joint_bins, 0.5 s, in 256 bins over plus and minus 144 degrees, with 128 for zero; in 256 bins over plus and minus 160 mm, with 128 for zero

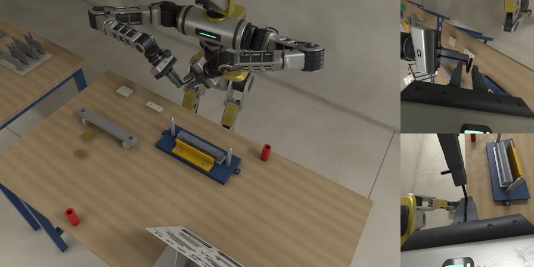R joints 98 52 -89 129 -70 49 -17, 329 -23 159, 0 71 -71, 100 0 0, 4. L joints 125 49 -112 128 131 -39 62, 329 22 192, 0 -71 -71, 0 71 -71, 22. Torso joints 362. Base. Camera 1251 502 1119, -58 -27 -77, -43 90 1

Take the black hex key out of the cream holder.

128 128 128 128 128 128 128 1 128 128 128 128 128 128 127 1 128 128 128 128
